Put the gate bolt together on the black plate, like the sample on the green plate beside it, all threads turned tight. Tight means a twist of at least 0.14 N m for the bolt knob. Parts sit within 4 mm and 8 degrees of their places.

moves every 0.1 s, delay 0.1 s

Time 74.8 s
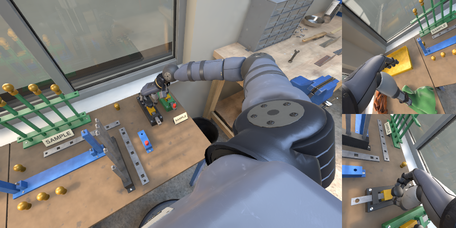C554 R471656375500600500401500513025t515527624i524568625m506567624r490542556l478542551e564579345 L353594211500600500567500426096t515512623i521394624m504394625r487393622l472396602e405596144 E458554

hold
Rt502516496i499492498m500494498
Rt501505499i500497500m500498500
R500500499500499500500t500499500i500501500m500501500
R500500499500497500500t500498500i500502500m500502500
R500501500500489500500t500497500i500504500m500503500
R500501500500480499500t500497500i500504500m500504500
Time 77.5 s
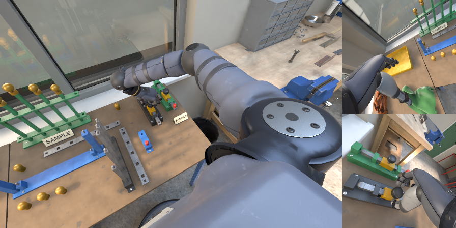C554 R472656375500600500592501540041t515519624i524574625m506575625r490540566l479539560e517574350 L353594211500600500567500426096t515512623i521394624m504394625r487393622l472396602e405596144 E458554

R500499500501449500500
R500500499500449500500
R500500499500449500500
R500500499500448501500e542491502
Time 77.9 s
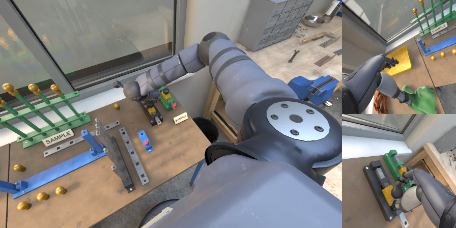C554 R472656375500600500537500593041t515519624i524574625m506575625r490540566l479539560e530568353 L353594211500600500567500426096t515512623i521394624m504394625r487393622l472396602e405596144 E458554

R500500499500454501500
R501499500500465500500
R500499501500478500500
hold
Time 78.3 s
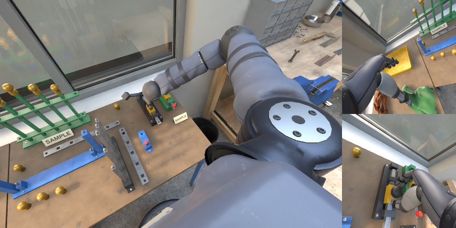C554 R471655374500600500476500597041t515519624i524574625m506575625r490540566l479539560e545564353 L353593211500600500567500426096t515512623i521394624m504394625r487393622l472396602e405596144 E458554

hold
hold
R501500500500500500500
hold
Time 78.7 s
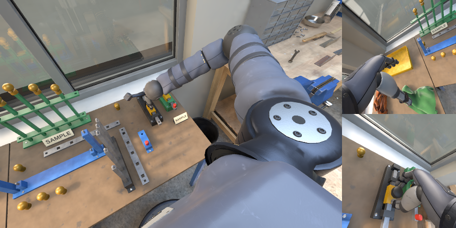C554 R472655375500600500472500596041t515519624i524574625m506575625r490540566l479539560e547563353 L353594211500600500567500426096t515512623i521394624m504394625r487393622l472396602e405596144 E458554

hold
Rt500508500i500492500m501493500
Rt500502500i500499500m501500500
Rt500509498i499496499m500497499r500500498l500501498
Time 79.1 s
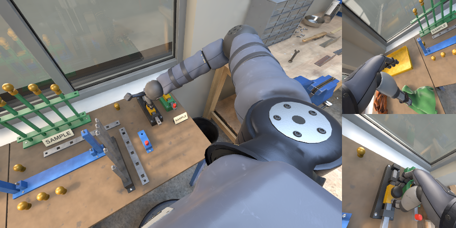C554 R472655375500600500472500596034t515523624i524571625m506572625r490540566l479539560e547563353 L353594211500600500567500426096t515512623i521394624m504394625r487393622l472396602e405596144 E458554

Rt500503500i500495500m500496500r500501500l500501500
Rt500499501i500496501m500496501r500500501
Rt500496501i500502501m500497501r500500501l500500501
Rm500495500
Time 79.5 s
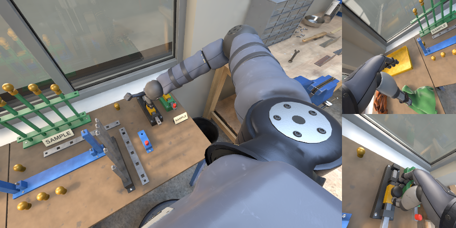C554 R472655375500600500472500596030t515524624i524569626m507569625r490540566l479540560e547563353 L353594211500600500567500426096t515512623i521394624m504394625r487393622l472396602e405596144 E458554

Rt500506499i499495499m500497499
Rt501516497i499489498m500494498r500500497l501500498
Rt502521495i499487497m499492497
R500500500500506500500t501516496i499491498m499494497r500500497l501500497
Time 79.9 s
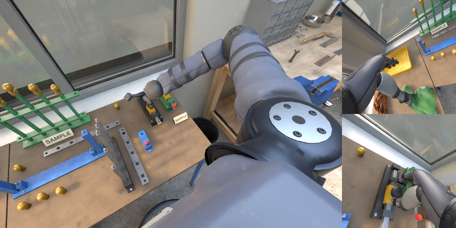C554 R472655375500600500472500596027t515525624i524567626m507567625r490540565l479539559e547563353 L353594211500600500567500426096t515512623i521394624m504394625r487393622l472396602e405596144 E458554

R500500500500516500500t501516496m500493497r500500497
R499500501500530500500i499491497r500500497l501500498
R499500501500542500500m500493498r500500497l500500498
R499500500500549500500t503517496i499490498r500500497l500500498
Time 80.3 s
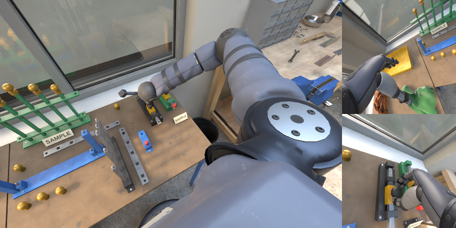C554 R471655375500600500505500600026t514525624i524566625m506566625r490540561l479540556e542565353 L353594211500600500567500426096t515512623i521394624m504394625r487393622l472396602e405596144 E458554

R500500500500552500500t504519494i498490497m499491497l500500498
R500501500500553500500t505522494i498488497m500490497r500501497l500501498
R500501500500553499500t505523493m500490496l500501498
R500500500500552499500l500501498
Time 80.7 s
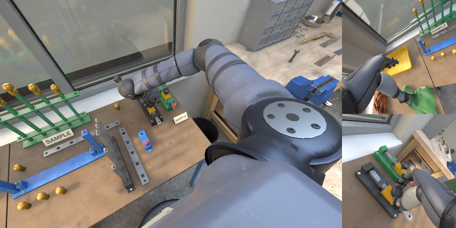C554 R472656375499600500574500568025t514525624i524566625m506566625r490540558l479540553e527572352 L353594211500600500567500426096t515512623i521394624m504394625r487393622l472396602e405596144 E458554

R500501500500552500500r500501499
R500501501500552500500
R500500501499551500500
R500500501500551500500i497487496r499501499l500501499
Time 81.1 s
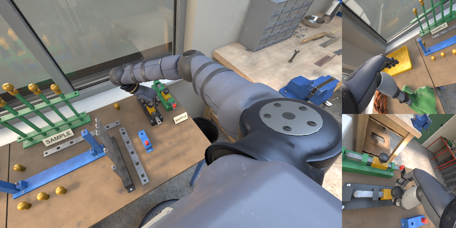C554 R472656375500600500600500495025t514526624i525566626m506566625r490541557l478541552e515578348 L353594211500600500567500426096t515512623i521394624m504394625r487393622l472396602e405596144 E458554

R501501500500552500500
R501500500500552500500
R501501500500551500500
R501501501500551500500
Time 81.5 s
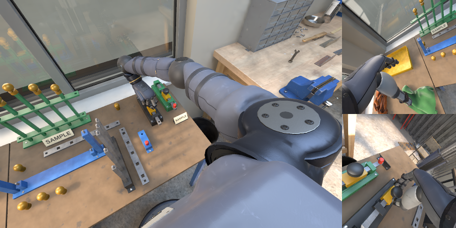C554 R471656374500600500567500425025t514525624i524566626m506566625r490542556l478542551e508582344 L353594211500600500567500426096t515512623i521394624m504394625r487393622l472396602e405596144 E458554

R501501501500551500500
R501501501501552500500
R501501501501552500500
R502501501500551501500
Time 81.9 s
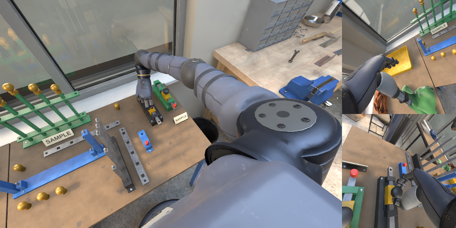C554 R471656375501600500494500400025t514526624i524566626m506566625r490542556l478542551e517584346 L353594211500600500567500426096t515512623i521394624m504394625r487393622l472396602e405596144 E458554

R502501501500551501500
R502501500501552500500t505523493m500491497r500501500
R502501500501552500500e561497495
R502500500501550501500
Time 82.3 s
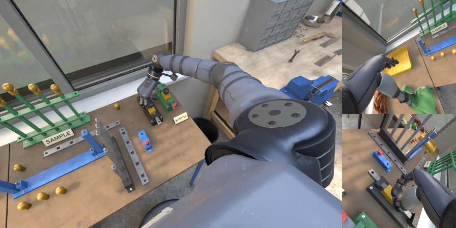C554 R471656375501600500425501434025t514526624i524566626m506566625r490543556l478542551e542587347 L353594211500600500567500426096t515512623i521394624m504394625r487393622l472396602e405596144 E458554

R502501500501545501500
R501501499501541501500
R501501499501535500500
R501500499500527500500
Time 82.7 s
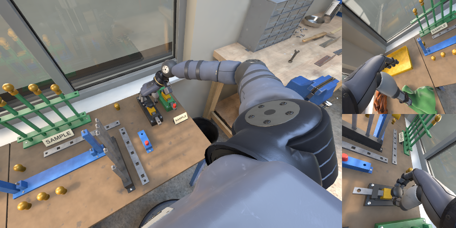C554 R471656375500600500400500495025t515526624i524567626m506566625r490543556l478542551e560584344 L353594211500600500567500426096t515512623i521394624m504394625r487393622l472396602e405596144 E458554

R501500499500515501500
Rt504519495i498488497m500493498
R500500499t503516496i498490497m500494498
hold
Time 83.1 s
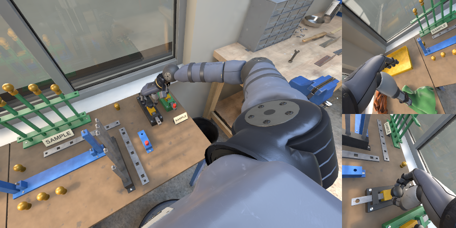C554 R472656375500600499401500514026t516526624i524567626m506566625r490543556l478542551e565582344 L353594211500600500567500426096t515512623i521394624m504394625r487393622l472396602e405596144 E458554

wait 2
Rt502508498i499495499m500497499
Rt500501500i501500500m500499500
R500500499500499500500t500499500i500502500m500501500
R500500500500497500500t500497500i500503500m500503500
R500501500500489499500t500497500i499504500m500504500
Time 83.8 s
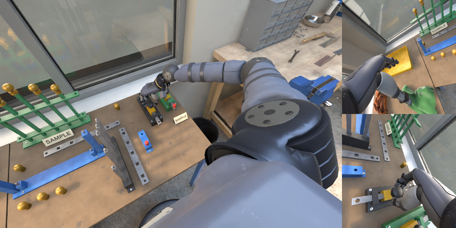C554 R472656375500600500401500512029t515524624i524569626m506568625r490543556l478542551e564582344 L353594211500600500567500426096t515512623i521394624m504394625r487393622l472396602e405596144 E458554

R501500500501479499500t500494500i500506500m500507500r500499502l500499501
R500500501500469500500t500496500r500500504l501497503
R499500500500461501500r500499503l500499504
R499500500500455501500r500498506l501499503
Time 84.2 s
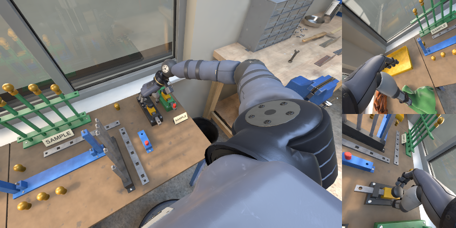C554 R472656375500600500403500476041t515519624i524575626m506574625r490542559l478540553e560584345 L353594211500600500567500426096t515512623i521394624m504394625r487393622l472396602e405596144 E458554

R500500500500450500500r500498505l500501504
R500499500500448500500r500499505l501499505
R500500500501448499500r500500502
R500500500501448499500r500500502
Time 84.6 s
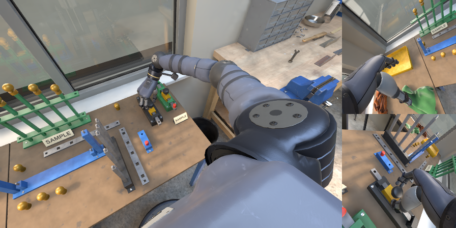C554 R472656374499600499446499416042t515518624i524575626m506575625r490540565l478539558e541587347 L353594211500600500567500426096t515512623i521394624m504394625r487393622l472396602e405596143 E458554

R500500500501448499500
R501500500501448499500
R501500501501447499500
R501500501501447499500
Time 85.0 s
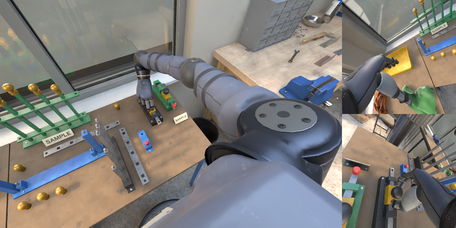C554 R472656374499600499521500402042t515518624i524575626m506575625r490540566l479539559e516584346 L353594211500600500567500426096t515512623i521394624m504394625r487393622l472396602e405596144 E458554

R501499501501448499500
R501500501501448499500
R500500501501448500500
R501501501501448500500
